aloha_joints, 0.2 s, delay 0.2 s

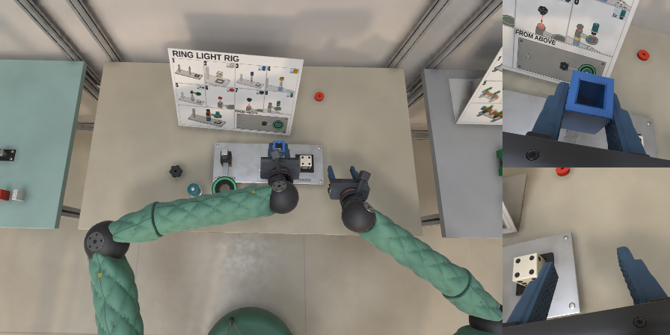R joints 74 55 -67 118 -138 75 60, 846 -262 119, 78 1 -63, 2 -100 0, 62. L joints 87 24 -79 103 34 -87 -104, 894 -50 181, 83 1 -56, 1 -100 1, 36. Torso joints 533. Base. Camera 587 29 1106, 25 0 -97, 4 -100 1
[1.519, 0.413, -1.373, 1.798, 0.594, -1.521, -1.814, 0.32, 1.288, 0.963, -1.175, 2.052, -2.412, 1.307, 1.049, 0.57, 0.533, 0.000, 0.000, 0.000]

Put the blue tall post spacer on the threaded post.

[1.479, 0.418, -1.399, 1.805, 0.550, -1.499, -1.790, 0.24, 1.288, 0.963, -1.175, 2.052, -2.412, 1.307, 1.049, 0.57, 0.533, 0.000, 0.000, 0.000]
